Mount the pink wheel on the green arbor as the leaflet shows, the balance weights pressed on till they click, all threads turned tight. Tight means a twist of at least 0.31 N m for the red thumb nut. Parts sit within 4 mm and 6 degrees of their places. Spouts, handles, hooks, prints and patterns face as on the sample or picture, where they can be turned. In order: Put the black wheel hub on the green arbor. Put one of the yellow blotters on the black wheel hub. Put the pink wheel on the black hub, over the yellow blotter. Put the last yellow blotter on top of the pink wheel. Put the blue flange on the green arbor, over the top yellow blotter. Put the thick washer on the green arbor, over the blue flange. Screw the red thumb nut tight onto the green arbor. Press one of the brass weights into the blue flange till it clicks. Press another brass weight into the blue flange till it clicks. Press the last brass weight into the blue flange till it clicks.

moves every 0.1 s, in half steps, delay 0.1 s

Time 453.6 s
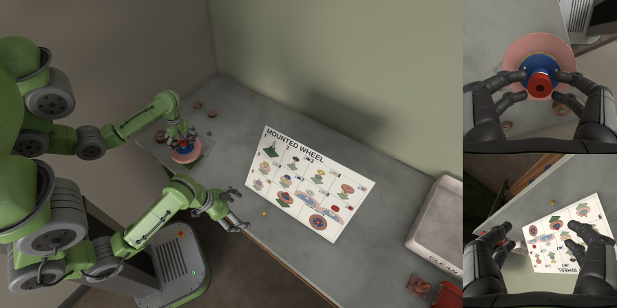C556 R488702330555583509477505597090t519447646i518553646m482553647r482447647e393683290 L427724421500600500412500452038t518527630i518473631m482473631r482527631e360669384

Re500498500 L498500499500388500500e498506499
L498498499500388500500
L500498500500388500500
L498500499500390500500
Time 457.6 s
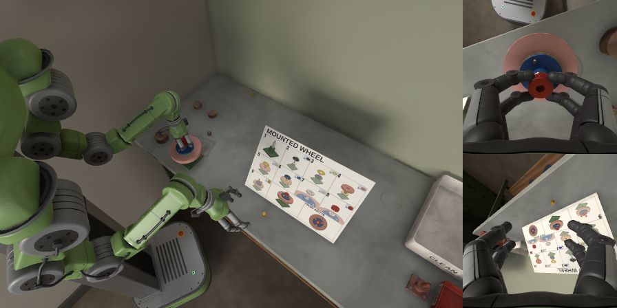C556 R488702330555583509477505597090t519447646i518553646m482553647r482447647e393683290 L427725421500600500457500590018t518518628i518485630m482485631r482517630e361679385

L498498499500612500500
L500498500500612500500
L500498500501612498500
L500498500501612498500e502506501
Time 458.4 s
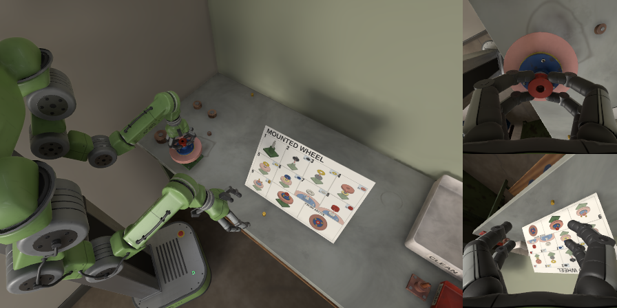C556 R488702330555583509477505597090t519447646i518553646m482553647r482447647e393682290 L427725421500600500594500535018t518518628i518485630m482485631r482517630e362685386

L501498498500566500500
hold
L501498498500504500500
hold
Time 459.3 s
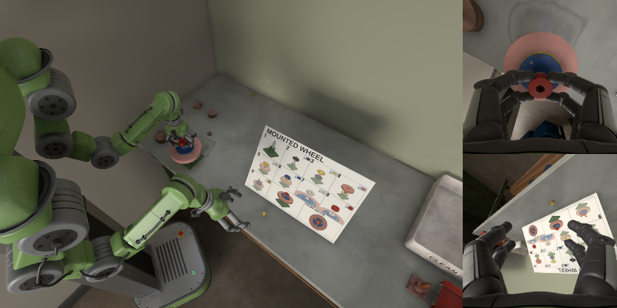C556 R488702330555583509477505597090t519447646i518553646m482553647r482447647e393682290 L427725421500600500599500486018t518518628i518484630m482485631r482516630e363687386

L501498498500446500500t500503500i500498500m500498500r500503500
L501500498500408500500t500503500i500497500m500498500r500503500
L499500497500392500500t500505500i500492500m500493499r500507500
L497498497500388500500t500506501i500488499m500489499r500508500
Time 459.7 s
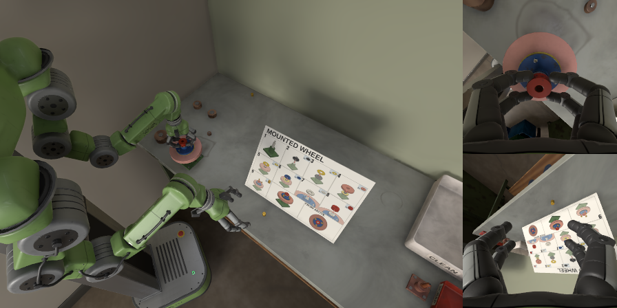C556 R488702330555583509477505597090t519447646i518553646m482553647r482447647e393682290 L427725421500600500597500523023t518521628i518482631m482482631r482519631e363685386

L496498498500388500500t500505502i500488500m500491500
L498500499500388500500i500495500m500496500
L500500500500388500500i500500501
L500500500500390500500i500502500
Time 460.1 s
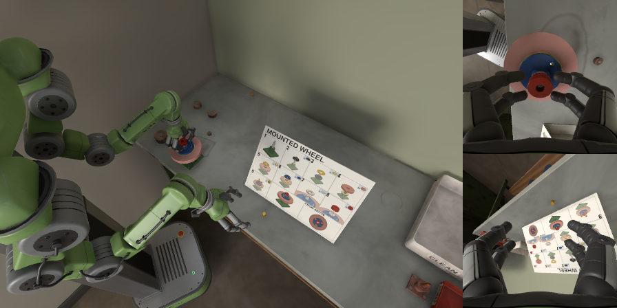C556 R488702330555583509477505597090t519447646i518553646m482553647r482447647e393682290 L427725421500600500549500587040t518527630i518471630m482472631r482526631e362680385

L498498499500390500500
L498498499500388500500
L498498499500388500500
L498500499500388500500
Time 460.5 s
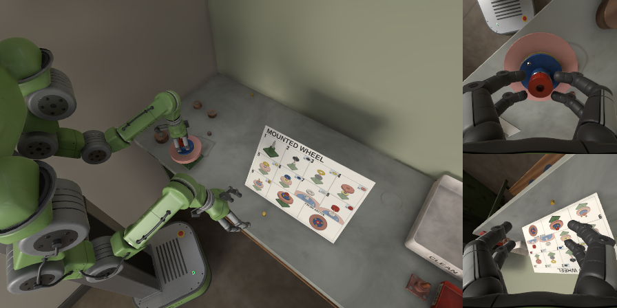C556 R488702330555583509477505597090t519447646i518553646m482553647r482447647e393682290 L427725421500600500469500595039t518527630i518472631m482472631r482527631e361676385

L498500499500388500500e496486498
L498500499500390500500
L498498499500390500500
L500498500500388500500e498490499
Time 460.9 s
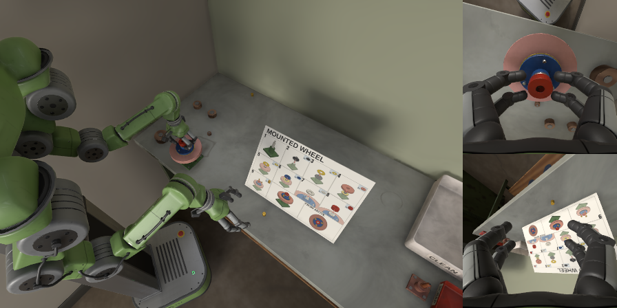C556 R488702330555583509477505597090t519447646i518553646m482553647r482447647e393682290 L427725421500600500409500541039t518527630i518472631m482472631r482527631e360672384

L500498500500388500500e500498500
L498500499500390500500e500500500
L498500499500388500500e498500499
L498500499500388500500e500502500
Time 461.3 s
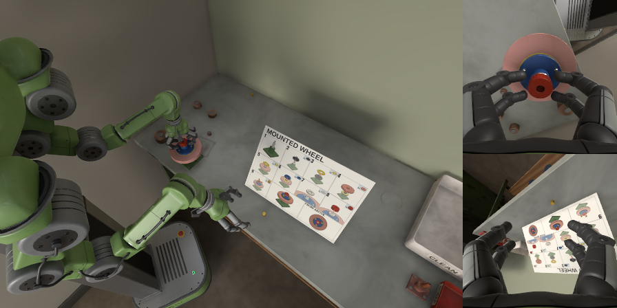C556 R488702330555583509477505597090t519447646i518553646m482553647r482447647e393682290 L427725421500600500408500461039t518527630i518472630m482472631r482527631e360670384

L500498500500388500500
Re500498500 L498498499500388500500e500500500
L498498499500388500500e498504499
L498498499500390500500e500504500
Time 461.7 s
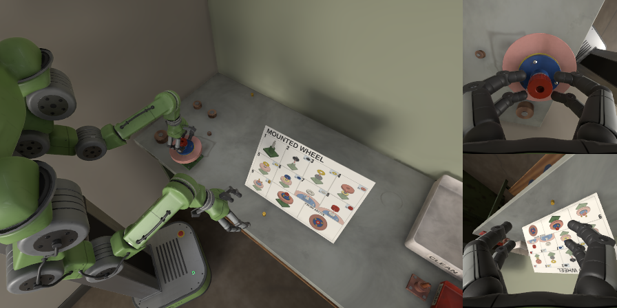C556 R488702330555583509477505597090t519447646i518553646m482553647r482447647e393682290 L427725421500600500467500406039t518527630i518472630m482472631r482527631e360670384

L499500497500388500500
Re500498500 L499500497500388500500e500500500
L498498499500388500500
L497500501500396500500
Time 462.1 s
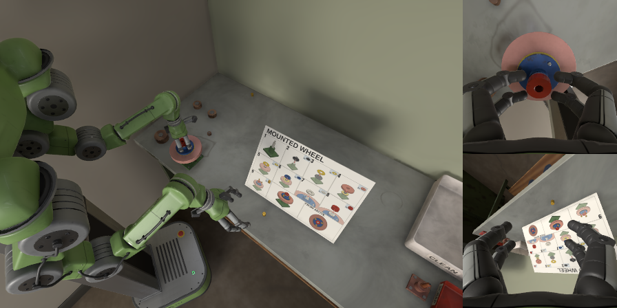C556 R488702330555583509477505597090t519447646i518553646m482553647r482447647e393682290 L427725421500600500547500412039t518527630i518472630m482472631r482527631e360670384

L498500499500434500500
hold
hold
hold
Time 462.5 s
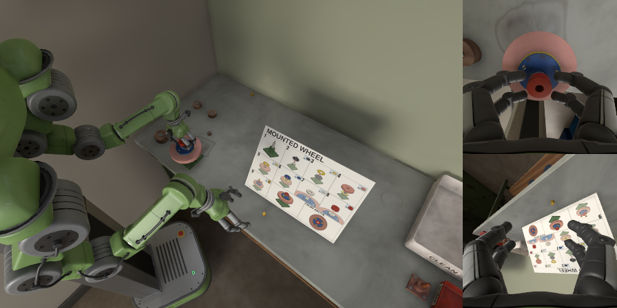C556 R488702330555583509477505597090t519447646i518553646m482553647r482447647e393682290 L427725421500600500583500445039t518527630i518472630m482472631r482527631e359668384

Lt500495500i500505500m500506500r500494500
L500498500500502500500t500489500i500511500m500511500r500489500
L500498500500504500500t500489500i500512500m500512500r500488500
L498500499500512500500t500492500i500510500m500507500r500495500
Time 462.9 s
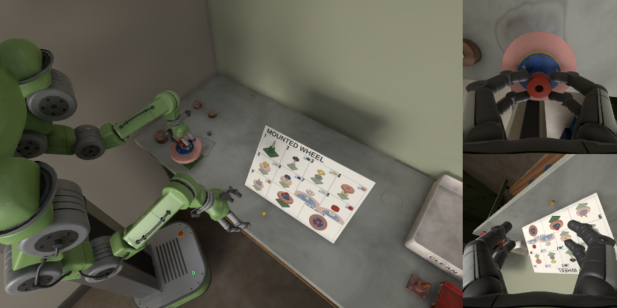C556 R488702330555583509477505597090t519447646i518553646m482553647r482447647e393682290 L427724421500600500583500444025t518520631i518479631m482479631r482520631e360668384

L498500499500550500500t500495500i500505500m500505500r500495500
L498500499500588500500t500505499i500503498m500503498r500497498
L498500499502608501500t500503498i500507495m500507496r500492496
L498500499500612500500t500499496i500512493m500511493r500489493
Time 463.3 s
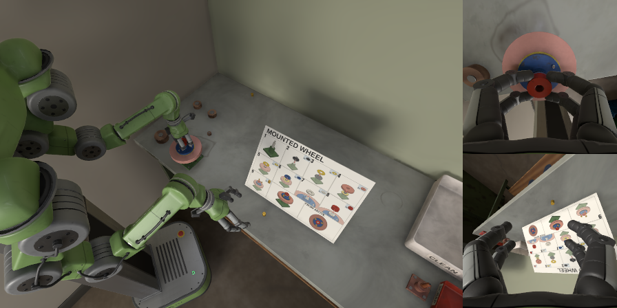C556 R488702330555583509477505597090t519447646i518553646m482553647r482447647e393682290 L427725421500600500550500414019t518518630i518483631m482484631r482516631e360669384

L501500498500612500500t500496497i500512493m500512493r500488493
L501498498500612500500
L501498498500612500500
L501498498500612500500
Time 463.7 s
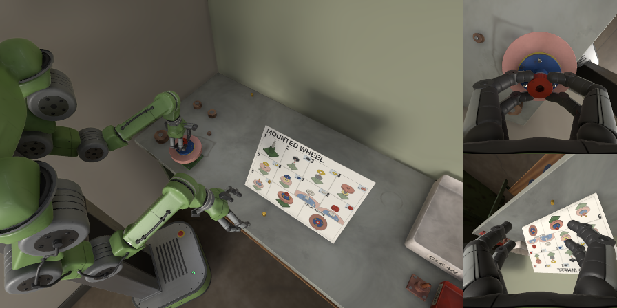C556 R488702330555583509477505597090t519447646i518553646m482553647r482447647e393682290 L427725421500600500470500405018t518517628i518484630m482484630r482516630e360672385

L501498498501612498500m500511494
L499498497501612498500
L499498497500612500500
L499498497500612500500
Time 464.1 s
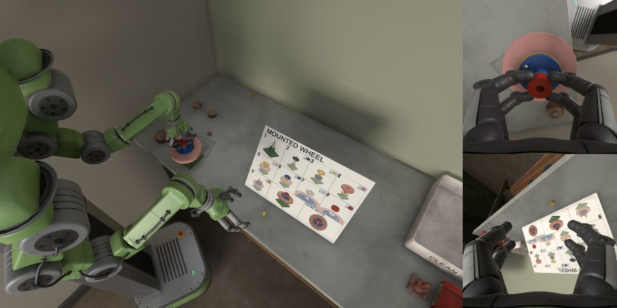C556 R488702330555583509477505597090t519447646i518553646m482553647r482447647e393682290 L427725421500600500409500458018t518517628i518484630m482484630r482516630e360676385

L499498497500612500500
L499498497500612500500
L499498497500612500500
L499498497500612500500
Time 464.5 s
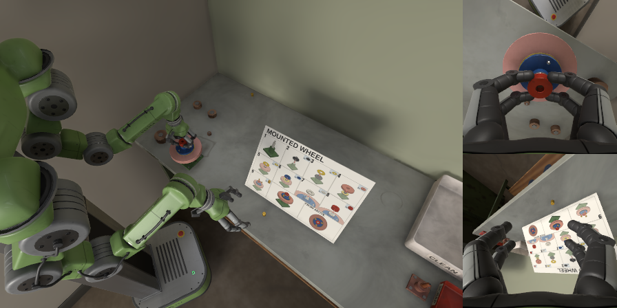C556 R488702330555583509477505597090t519447646i518553646m482553647r482447647e393682290 L427725421500600500408500538018t518517628i518484630m482485630r482516630e361679385

L499498497500612500500
L499498497500612500500
L499498497500612500500
L498498499500612500500
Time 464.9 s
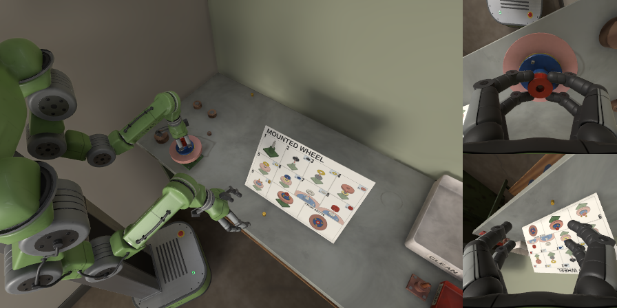C556 R488702330555583509477505597090t519447646i518553646m482553647r482447647e393682290 L427725421500600500466500594018t518518628i518484630m482485630r482516630e362682385

L498498499500612500500e502502501
L498498499500612500500
L500498500500612500500e500500500
Re502506501 L500498500500612500500e502496501
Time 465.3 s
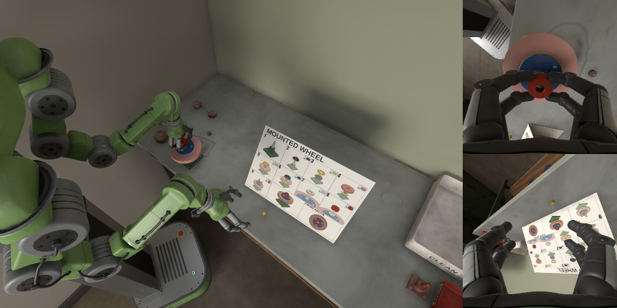C556 R488702330555583509477505597090t519447646i518553646m482553647r482447647e393681290 L427725421500600500546500589018t518518628i518484630m482485630r482516630e362684386

L500498500500612500500
L501498498500612500500e500504500
L501498498500612500500
L501498498500606500500
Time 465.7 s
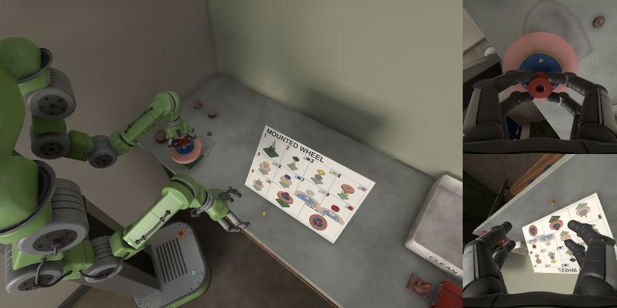C556 R488702330555583509477505597090t519447646i518553646m482553647r482447647e393682290 L427725421500600500597500526018t518518628i518484630m482485630r482516630e362685386

L501498498500566500500
L501498498500524500500
L501498498500504500500
hold
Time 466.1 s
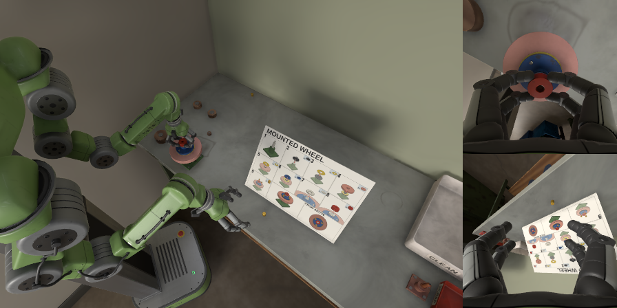C556 R488702330555583509477505597090t519447646i518553646m482553647r482447647e393682290 L427725421500600500599500485018t518518628i518484630m482485630r482516630e363686386

Lt500498499i500509495m500508495r500490495
L501498498500498500500t500499500i500503499m500503499r500496499
L501498498500496500500t500501500i500499500m500499500r500501500
L501498498500492500500t500502500
L501498498500482500500t500503500i500498500m500498500r500503500
L498500499500448500500t500503500i500497500m500498500r500503500
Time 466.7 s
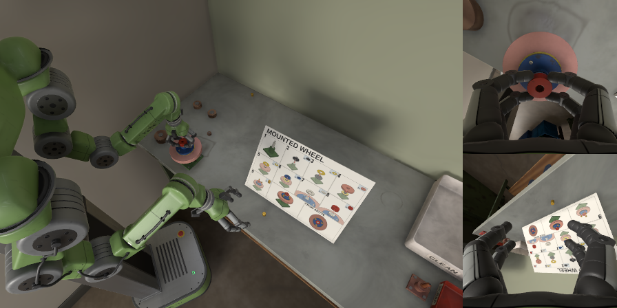C556 R488702330555583509477505597090t519447646i518553646m482553647r482447647e393682290 L427725421500600500599500488020t518518628i518483631m482483631r482517630e363686386

L498500499500410500500t500505500i500493499m500493499r500507500
L496500498500392500500t500507501i500489499m500489499r500508500
L499498497500388500500t500505502i500491500m500492500r500507500
L498498499500388500500i500496500
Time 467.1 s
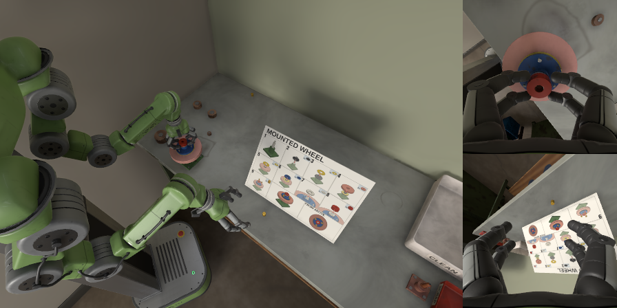C556 R488702330555583509477505597090t519447646i518553646m482553647r482447647e393682290 L427725421500600500590500543032t518524629i518476630m482477630r482523631e362683386

L498500499500390500500m500500501
L498500499500390500500
L498500499500388500500i500501500e498486499
L498498499500388500500
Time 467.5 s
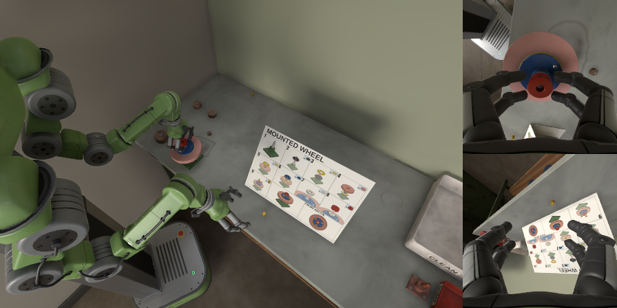C556 R488702330555583509477505597090t519447646i518553646m482553647r482447647e393682290 L427725421500600500530500595039t518527630i518472630m482473631r482527631e361679385

L500498500500388500500
L498500499500388500500
L498500499500390500500
L498498499500390500500
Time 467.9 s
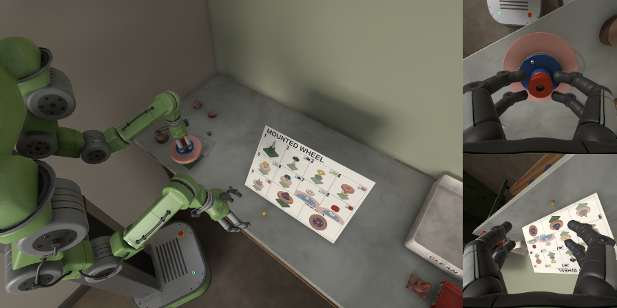C556 R488702330555583509477505597090t519447646i518553646m482553647r482447647e393682290 L427725421500600500449500586038t518527630i518473630m482473631r482527631e360675385

L498498499500388500500
L498500499500388500500e498488499
L500500500500388500500
L500498500500388500500e498496499
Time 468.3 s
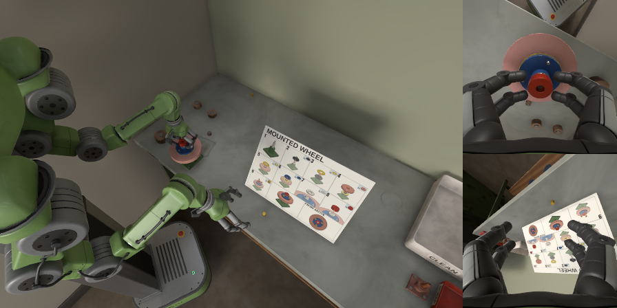C556 R488702330555583509477505597090t519447646i518553646m482553647r482447647e393682290 L427725421500600500402500522038t518527630i518473630m482473631r482527631e360671384

L498498499500390500500
Re500500500 L498498499501390498500e498502499
L498500499500388500500e498504499
L498500499500388500500e500502500
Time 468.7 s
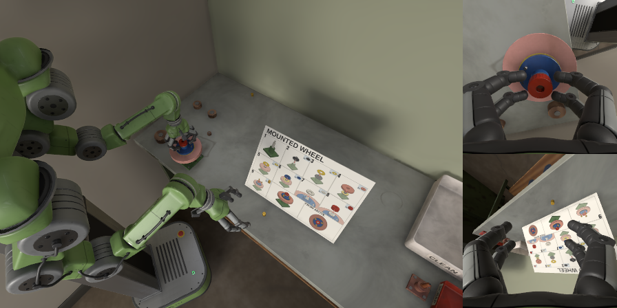C556 R488702330555583509477505597090t519447646i518553646m482553647r482447647e393682290 L427725421500600500418500443038t518527630i518473630m482473631r482527631e360670384

L498498499500388500500e500498500
L498500499500388500500e498498499
L498500499500390500500e500502500
L498500499500388500500e500500500
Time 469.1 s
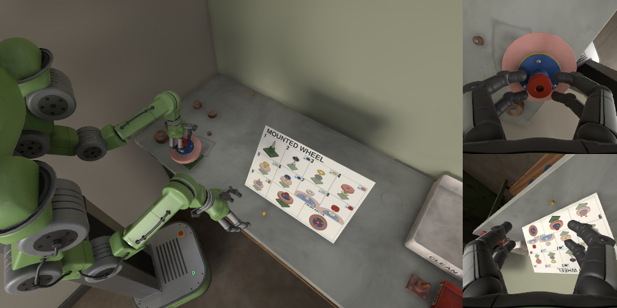C556 R488702330555583509477505597090t519447646i518553646m482553647r482447647e393682290 L427725421500600500486500401038t518527630i518473630m482473631r482527631e360670384

L498498499500388500500e500502500
L500498500500388500500
L501500498500396500500e498490499
L498500499500434500500
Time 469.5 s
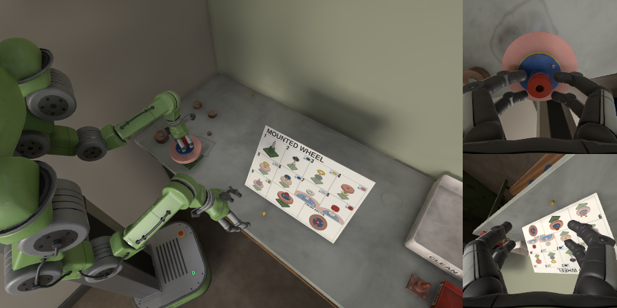C556 R488702330555583509477505597090t519447646i518553646m482553647r482447647e393682290 L427725421500600499564500423038t518527630i518473630m482473631r482527631e360670384

L498498499
L498498499502496501500
hold
hold
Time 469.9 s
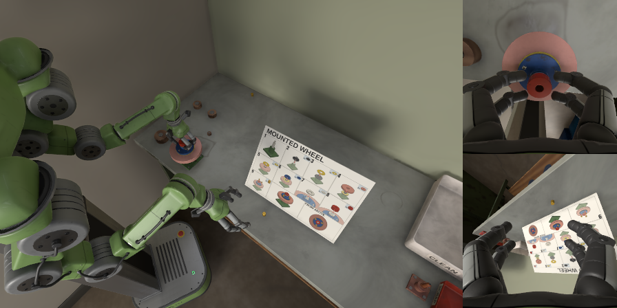C556 R488702330555583509477505597090t519447646i518553646m482553647r482447647e393682290 L427725421500600500584500445038t518527630i518473630m482473631r482527631e360669384

L498500499500502500500t500498500i500502500m500503499r500497500
Lt500492500i500508500m500509499r500492500
L498500499500504500500t500489501i500512501m500512500r500488500
L500498500500514500500t500490500i500512500m500511500r500489500
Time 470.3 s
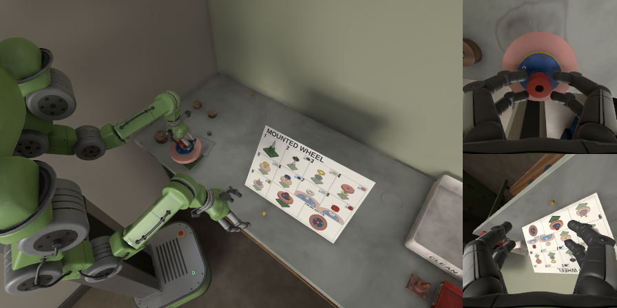C556 R488702330555583509477505597090t519447646i518553646m482553647r482447647e393682290 L427725421500600500583500444033t518524630i518475630m482476630r482524631e360669384

L500498500498550499500t500493500i500505500m500505500r500495500
L498500499498588499500t500504499i500502498m500503498r500499499
Re500498500 L498500499500608500500t500502497i500507496m500508495r500495496e500524500
L500500500500612500500t500498496i500511494m500512493r500490494
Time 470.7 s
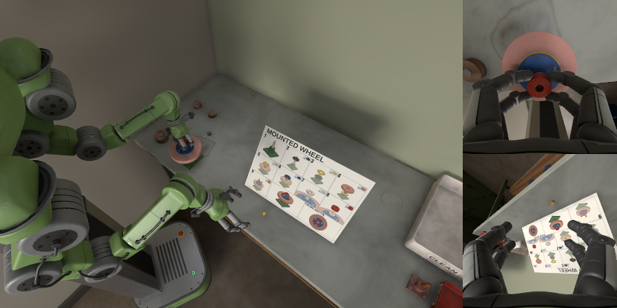C556 R488702330555583509477505597090t519447646i518553646m482553647r482447647e393682290 L427725421500600500559500419019t518517631i518482631m482483632r482516631e360670384

L503498499501612498500t500495496i500513493m500512493r500489494
L502498496501612498500t500496498m500511494
L502498496500612500500
L502498496500612500500
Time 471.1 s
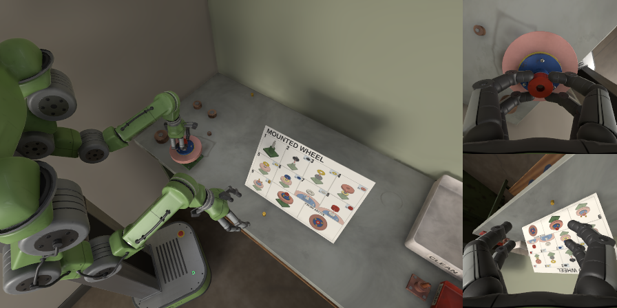C556 R488702330555583509477505597090t519447646i518553646m482553647r482447647e393681290 L427725422500600500480500402020t518519629i518483630m482485630r482515629e360675384

L502498496500612500500
L500498496500612500500
L500498496500614500500
L500498496500614500500
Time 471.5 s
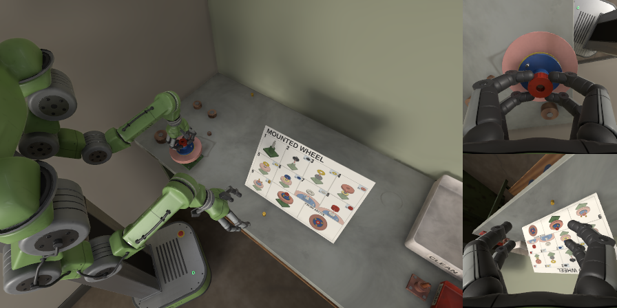C556 R488702330555583509477505597090t519447646i518553646m482553647r482447647e393681290 L427725422500600500414500448020t518519629i518483630m482485630r482515630e361678385

L498498495500612500500
L498498495500612500500
L498498495500612500500
L497498497500612500500
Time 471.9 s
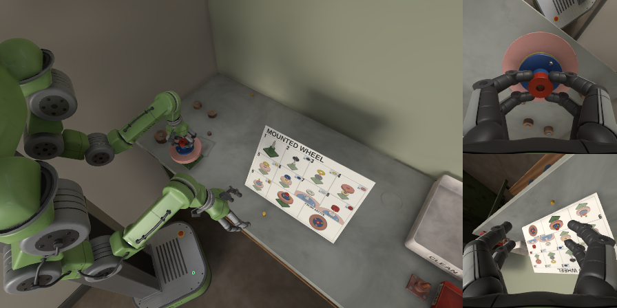C556 R489702330555583509477505597090t519447646i518553646m482553647r482447647e393681290 L427725421500600500404500529020t518519629i518483630m482485630r482515630e362681385

L497498497500612500500
L497498497500612500500
L496498498500612500500e502504501
Re504506502 L496498498500612500500e500496500
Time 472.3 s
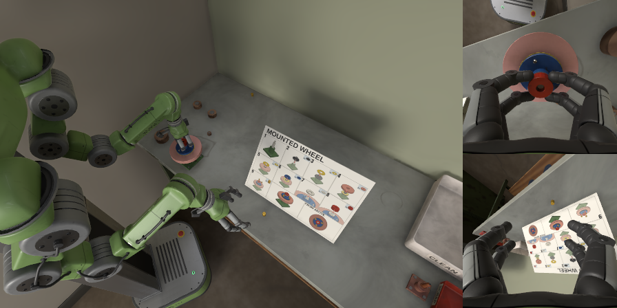C556 R488702330555583509477505597090t519447646i518553646m482553647r482447647e392681290 L427725421500600500457500590020t518519629i518484630m482485630r482516630e362684386

L496498498500612500500
L498498499501612498500e500502500
L497498501501612498500
L497498501500612500500e502500501
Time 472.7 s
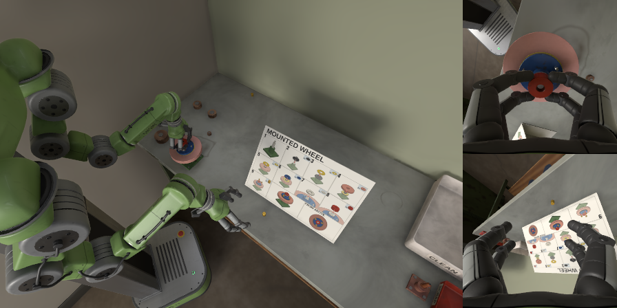C556 R488702330555583509477504597090t519447646i518553646m482553647r482447647e393682290 L427725421500600500537500593020t518519629i518484630m482485630r482516630e362684386

L499498502500612500500
L499498502500612500500e502500501
Re502506501 L500498500500614500500e498498499
L500498500500606500500
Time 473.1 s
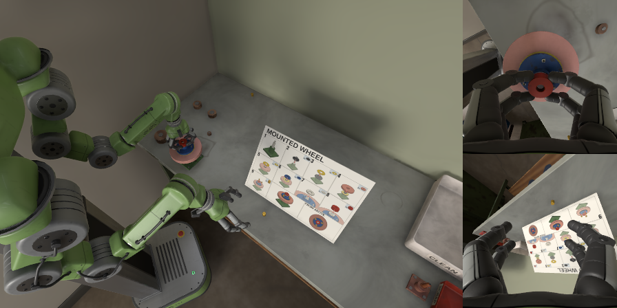C556 R488702330555583509477505597090t519447646i518553646m482553647r482447647e393681290 L427725421500600500593500536020t518519629i518483630m482485630r482516630e362685386

L502498501500566500500
L502498501500524500500
hold
hold
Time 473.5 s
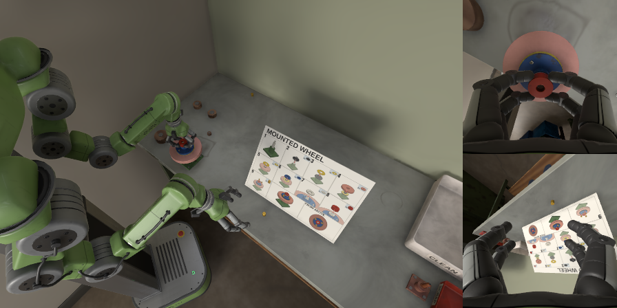C556 R488702330555583509477505597090t519447646i518553646m482553647r482447647e393682290 L426725421500600500599500485020t518519629i518483630m482485630r482515630e362686386

Lt500497498i500509495m500508496r500491496
L502498501500496500500t500499500i500503499m500503499r500497499
L502498501500492500500t500501500i500499500m500499500r500501500
L502498501501482498500t500502500
L502498501500446500500t500503500i500498500m500498500r500503500
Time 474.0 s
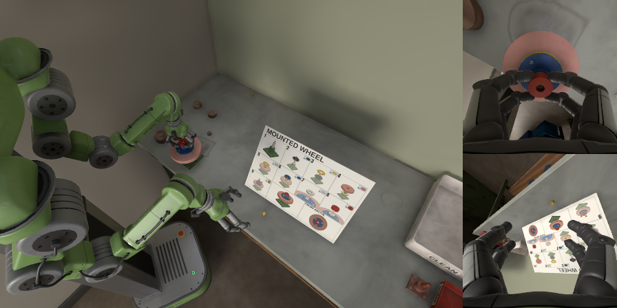C556 R488702330555583509477505597090t519447646i518553646m482553647r482447647e393682290 L427725421500600500599500487020t518519629i518483631m482485630r482515630e362685386

L500498500500410500500t500503500i500498500m500498500r500503500
L498498499500392500500t500505500i500493499m500493499r500508500
L498500499500388500500t500506500i500490499m500490499r500510500
L499500497500388500500t500504501i500491500r500508501e496488498
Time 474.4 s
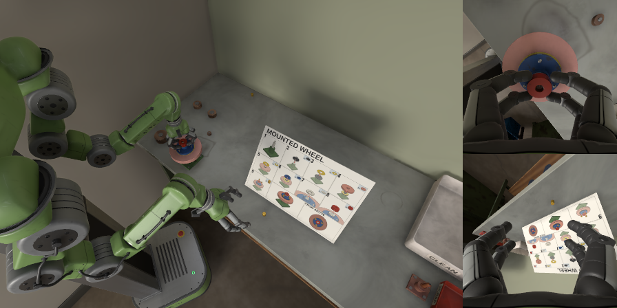C556 R488702330555583509477505597090t519447646i518553646m482553647r482447647e393682290 L427725421500600500591500542027t518523629i518480631m482480631r482519630e362683385

L499500497500388500500i500496500m500496500
L498498499500388500500
L498500499500388500500i500501500
L498498499500388500500
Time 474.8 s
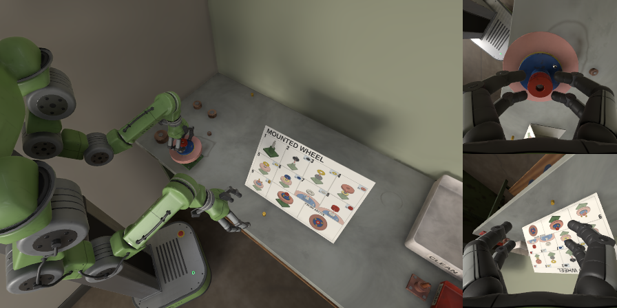C556 R488702330555583509477505597090t519447646i518553646m482553647r482447647e393682290 L427725421500600500530500595039t518527630i518472630m482473630r482527631e361679385

L498498499500390500500
L498500499500390500500
L498500499500388500500
L500498500500388500500e498488499
